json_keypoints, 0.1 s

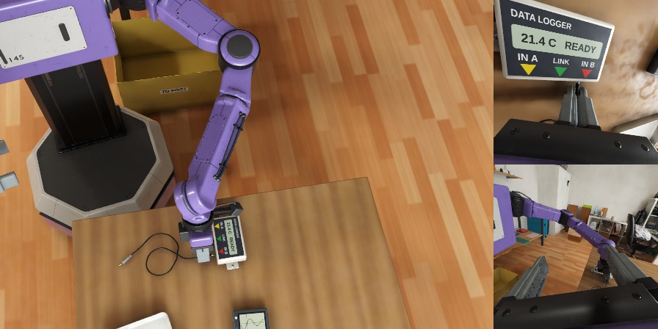R 441 -105 334, -13 99 -7, 93 15 34, 94. L 633 221 18, 30 -5 -95, 94 -16 30, 6. Camera 1076 144 1374, -42 17 -89, 32 95 2
{"right": {"points": [456.8, -223.7, 342.3, 387.8, -113.6, 314.4, 493.5, -96.5, 353.4]}, "left": {"points": [597.1, 227.0, 132.5, 645.1, 218.8, 22.1, 621.1, 222.8, 14.3]}}

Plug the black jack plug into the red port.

{"right": {"points": [456.9, -223.6, 342.3, 387.9, -113.6, 314.3, 493.6, -96.4, 353.4]}, "left": {"points": [598.8, 236.4, 132.8, 644.3, 228.8, 21.6, 625.5, 231.9, 15.5]}}
